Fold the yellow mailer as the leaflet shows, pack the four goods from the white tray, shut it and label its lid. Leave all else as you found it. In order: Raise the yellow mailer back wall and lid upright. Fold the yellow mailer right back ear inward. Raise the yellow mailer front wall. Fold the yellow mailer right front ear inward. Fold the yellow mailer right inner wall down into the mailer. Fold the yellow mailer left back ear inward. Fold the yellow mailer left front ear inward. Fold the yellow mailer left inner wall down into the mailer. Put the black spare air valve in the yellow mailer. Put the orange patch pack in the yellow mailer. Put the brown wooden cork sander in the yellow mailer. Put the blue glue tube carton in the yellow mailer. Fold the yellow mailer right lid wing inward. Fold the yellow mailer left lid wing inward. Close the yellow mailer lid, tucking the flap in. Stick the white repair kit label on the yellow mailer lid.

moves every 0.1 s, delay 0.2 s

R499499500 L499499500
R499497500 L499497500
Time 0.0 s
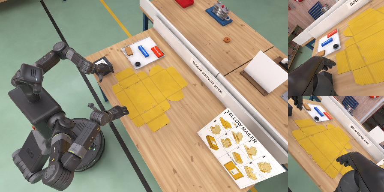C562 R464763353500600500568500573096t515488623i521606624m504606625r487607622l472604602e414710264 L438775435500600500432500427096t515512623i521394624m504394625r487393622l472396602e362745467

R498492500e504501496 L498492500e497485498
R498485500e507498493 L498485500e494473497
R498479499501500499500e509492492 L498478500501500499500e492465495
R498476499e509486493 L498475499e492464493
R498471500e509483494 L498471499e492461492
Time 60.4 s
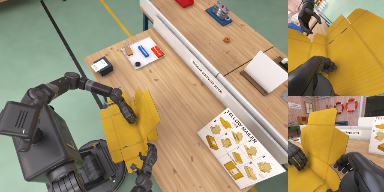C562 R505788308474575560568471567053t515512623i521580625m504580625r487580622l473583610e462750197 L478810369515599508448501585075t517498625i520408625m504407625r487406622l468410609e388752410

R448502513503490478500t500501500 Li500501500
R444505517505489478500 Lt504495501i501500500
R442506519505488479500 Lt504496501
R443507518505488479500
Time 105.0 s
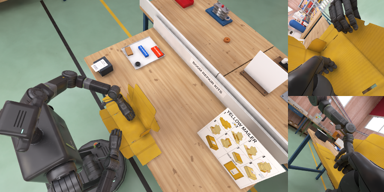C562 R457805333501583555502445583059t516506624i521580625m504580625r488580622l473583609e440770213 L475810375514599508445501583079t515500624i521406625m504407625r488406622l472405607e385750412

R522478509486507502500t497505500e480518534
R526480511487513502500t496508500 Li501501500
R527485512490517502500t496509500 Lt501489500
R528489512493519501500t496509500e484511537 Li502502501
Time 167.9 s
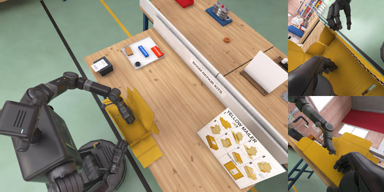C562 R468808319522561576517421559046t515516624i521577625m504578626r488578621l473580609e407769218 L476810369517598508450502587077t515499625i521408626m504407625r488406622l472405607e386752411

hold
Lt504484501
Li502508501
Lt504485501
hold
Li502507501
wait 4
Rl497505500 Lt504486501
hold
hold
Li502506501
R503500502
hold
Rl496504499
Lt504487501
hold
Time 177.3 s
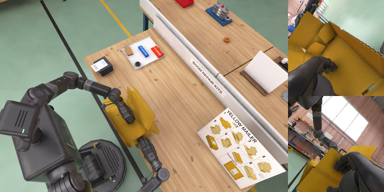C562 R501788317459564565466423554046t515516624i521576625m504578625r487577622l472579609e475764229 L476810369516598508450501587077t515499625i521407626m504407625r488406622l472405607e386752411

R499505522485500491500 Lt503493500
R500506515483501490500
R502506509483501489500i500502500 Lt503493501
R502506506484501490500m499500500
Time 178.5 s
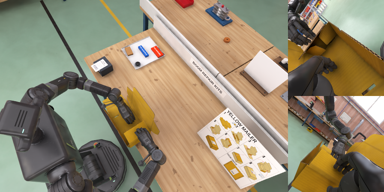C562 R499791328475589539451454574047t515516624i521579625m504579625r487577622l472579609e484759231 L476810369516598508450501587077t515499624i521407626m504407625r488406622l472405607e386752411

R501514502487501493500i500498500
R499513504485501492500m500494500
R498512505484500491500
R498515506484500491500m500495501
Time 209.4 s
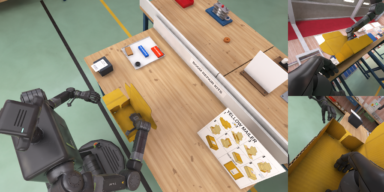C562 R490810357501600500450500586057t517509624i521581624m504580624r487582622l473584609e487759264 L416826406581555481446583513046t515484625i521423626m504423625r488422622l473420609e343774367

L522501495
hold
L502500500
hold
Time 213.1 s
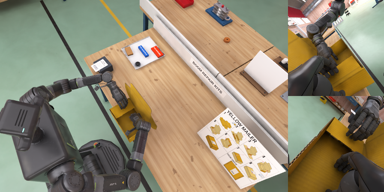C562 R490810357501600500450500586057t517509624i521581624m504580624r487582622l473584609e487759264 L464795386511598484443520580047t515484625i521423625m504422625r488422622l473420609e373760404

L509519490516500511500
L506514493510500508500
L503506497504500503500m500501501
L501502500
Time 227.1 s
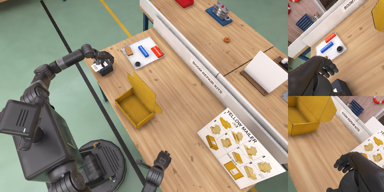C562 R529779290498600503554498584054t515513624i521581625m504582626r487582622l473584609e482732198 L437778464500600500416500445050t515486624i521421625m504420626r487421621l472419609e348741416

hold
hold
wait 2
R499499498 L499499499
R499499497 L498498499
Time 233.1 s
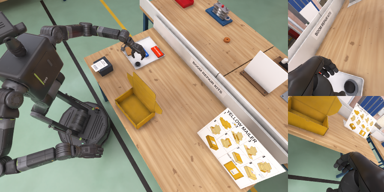C562 R431779304501600503598498520054t515513624i521581625m504582626r487582622l473584609e333732274 L493793491500600500402500521050t515486624i521421625m504420626r487421621l472418609e395747518

L500529500
L500522500
L500512500
L500504500
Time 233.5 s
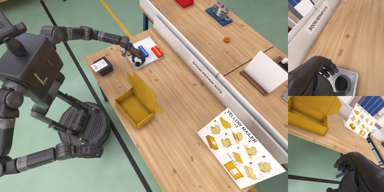C562 R431779304501600503598498520054t515513624i521581625m504582626r487582622l473584609e333732274 L493807491500600500402500521050t515486624i521421625m504420626r487421621l472418609e394752515

hold
hold
Li500505500m500505500r500505500l500504500
hold
L500499500i500505500m500506500r500505500l500504500
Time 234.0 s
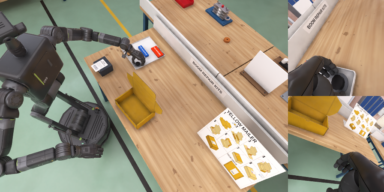C562 R431779304501600503598498520054t515513624i521581625m504582626r487582622l473584609e333731274 L493809491500600500402500521050t515486624i521421625m504421626r487421621l472419609e394752514

Li500504500m500506500r500505500l500504500
Li500504500m500506500r500505500l500504500
Li500504500m500500499r500505500l500504500
Lt500499500i500505500r500505500l500505500
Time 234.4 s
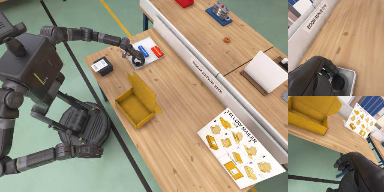C562 R431779304501600503598498520054t515513624i521581625m504582626r487582622l473584609e333732274 L493809491500600500402500521045t515487624i521427625m504427626r487428621l472424609e394752514

Lt500497500i501500500m500502499r500504500l500506500
Lt500492500i500502500m500504500
Lt501489499i500503499m500505500
Lt501488499i500505499m500505500r500502500l500502500
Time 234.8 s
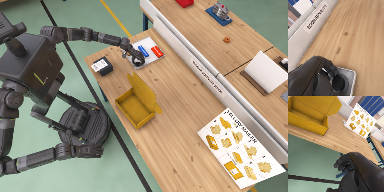C562 R431779304501600503598498520054t515513624i521581625m504582626r487582622l473584609e333732274 L493809491500600500402500521043t515487624i521429625m504428625r487433621l472431609e394752514

Lt501488498i500506499m500506499r500503500l500503500
Lm500507498l500503500
Lt500489498i500506499m500508498r500502500
Lt500488498m500507499l500502500
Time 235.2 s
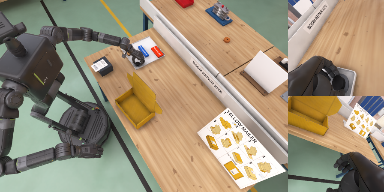C562 R431779304501600503598498520054t515513624i521581625m504582626r487582622l473584609e333732274 L493808491501600500402500521036t516482624i521432625m504430626r487436621l472434609e394752514

hold
hold
hold
L499496500
L499487500
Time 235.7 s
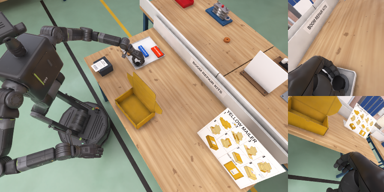C562 R431779304501600503598498520054t515513624i521581625m504582626r487582622l473584609e333732274 L493808491501600500402501522036t515482624i521432625m504430626r487437621l472436609e394752514

L500471500
L500454500
L496447494500501500500
L489450485500502500500
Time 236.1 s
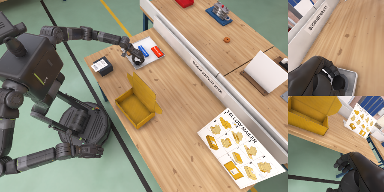C562 R431779304501600503598498520054t515513624i521581625m504582626r487582622l473584609e333732274 L493801491500600500402500521034t515481624i521433625m503430627r487437621l472436609e394748518

L479464472500504501500
L469480460500506501500
L462491450500507501500
L459496446500507500500
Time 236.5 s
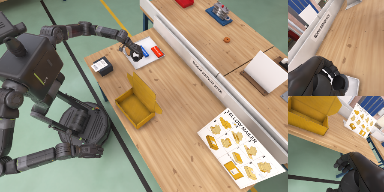C562 R431779304501600503598498520054t515513624i521581625m504582626r487582622l473584609e333732274 L488784483500600501403500525034t515481624i521433625m503430627r487437621l472436609e393744522

L459496445499507500500
L459497445499508500500
L458497446500508501500
L459497446500508501500
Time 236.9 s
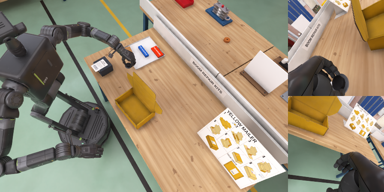C562 R431779304501600503598498520054t515513624i521581625m504582626r487582622l473584609e333732274 L472782462501600500406501534034t515481624i521433625m503430627r487437621l472436609e390748520

L461497446500507501500
L463497446499507500500
L469497446499508500500
L479497448500509500500
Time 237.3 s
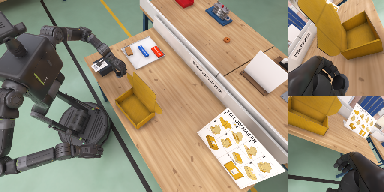C562 R431779304501600503598498520054t515513624i521581625m504582626r487582622l473584609e333732274 L456781440500600501410500544034t515481624i521433625m503430627r487437621l472436609e392757511

L493497449500510501500
L505497449500511501500
L518497450500512500500
L530497451499513500500
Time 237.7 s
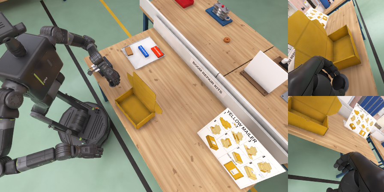C562 R431779303501600503598498520054t515513624i521581625m504582626r487582622l473584609e333732274 L450780418500600500416500555034t515481624i521433625m503430627r487437621l472436609e401764495

L539497450499514500500
L544498452499514500500
L540501458499512500500
L531507470499509500500
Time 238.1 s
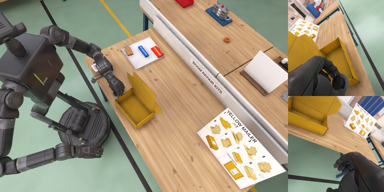C562 R431779303501600503598498520054t515513624i521581625m504582626r487582622l473584609e333732274 L462779398500600501428499569034t515481624i521433625m503430627r487437621l472436609e416762477

L518508483499505499500
L508505494
hold
hold
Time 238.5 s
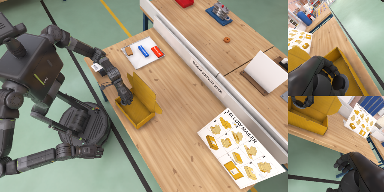C562 R432780303501600503598498520054t515513624i521581625m504582626r487582622l473584609e333732274 L473782387500600501436499577034t515481624i521433625m503430627r487437621l472436609e421760469

hold
hold
hold
L500500502
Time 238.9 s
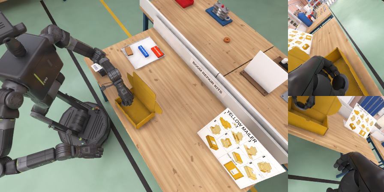C562 R431779303501600503598498520054t515513624i521581625m504582626r487582622l473584609e333732274 L474782387500600500436500577034t515481624i521433625m503430627r487437621l472436609e421760469

hold
hold
L499499502
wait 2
L500516500
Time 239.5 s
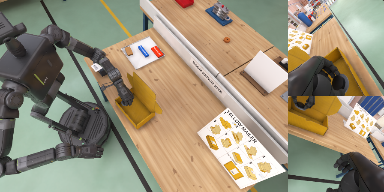C562 R431779303501600503598498520054t515513624i521581625m504582626r487582622l473584609e333732274 L474782387500600500436500577034t515481624i521433625m503430627r487437621l472436609e421760469

L500533499
L499543500
L500539501
L499538501t501489498m501508497
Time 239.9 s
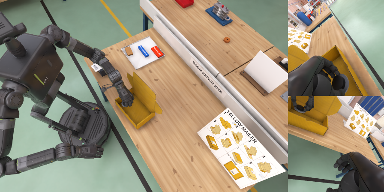C562 R431779303501600503598498520054t515513624i521581625m504582626r487582622l473584609e333732274 L474791387500600500436500577034t515481624i521433625m503430627r487437621l472436609e417763469

L500535501
L500528501
L500519501
L499510500t501491499i499503500
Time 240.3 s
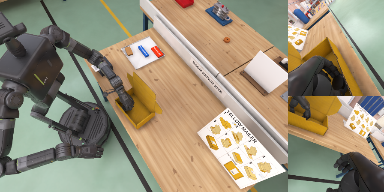C562 R431779303501600503598498520054t515513624i521581625m504582626r487582622l473584609e333732274 L474806387500600500436500577034t516481624i521433625m504430627r487437621l472436609e413766469

L499504501t500492499i499502500m500506498
Lt500490499
Lt500488498
Lt501487498i500502499
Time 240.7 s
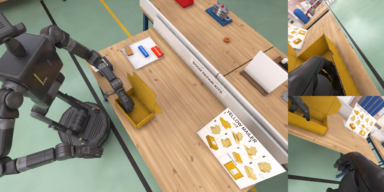C562 R431779303501600503598498520054t515513624i521581625m504582626r487582622l473584609e333732274 L474809386501600499436501577035t515482624i521435625m503431626r487437621l472436609e413766469

Lt501493499i500501500m500503499
Lt501500500i500500501m500501500
Lt500501500i500499500m500499500r500499500l500499500
Lt500502500i500498500m500498500r500498500l500498500
Lt500502500i500496500m500497500r500497500l500497500
Lt500503500i500496501m500496500r500496500l500496500
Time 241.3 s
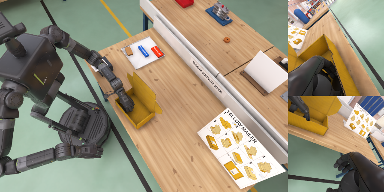C562 R431779303501600503598498520054t515513624i521581625m504582626r487582622l473584609e333732274 L474809386501600499436501577036t515484624i521435624m503430626r487437621l472436609e413766469

Lt500508500i500484501m500490500r500488500l500488500
Lt500515500i500475501m500486500r500484501l500478500
Lt500520499i500466499m501483499r500479500l499478499
Lt500510500i500485500r500484500l501486498
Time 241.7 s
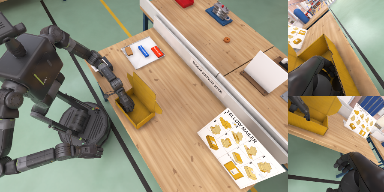C562 R431779303501600503598498520054t515513624i521581625m504582626r487582622l473584609e333732274 L474809387501600499436501577049t515489624i521427625m503423626r487428622l472427610e413766469

Lt500501500i500497500m501489499r500490499l501494498
Lt500495500i500505501m500493500
L500497501t500496500
L500492501
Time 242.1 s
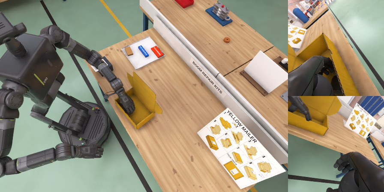C562 R431779303501600503598498520054t515513624i521581625m504582626r487582622l473584609e333732274 L474810387500600500436500577079t515501624i521406625m504408625r487409621l472407608e413766469

L500481501m500501500
L500466501m500503500
L499452503
L498440506m500502500
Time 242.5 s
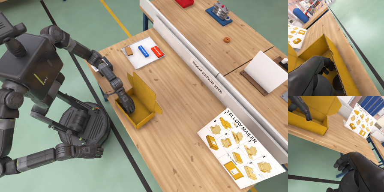C562 R431779303501600503598498520054t515513624i521581625m504582626r487582622l473584609e333732274 L474805387500600500436500577076t515498624i521408625m504406625r487409621l472407608e414765469

L495438516
L489443530
L484450542
L482453550
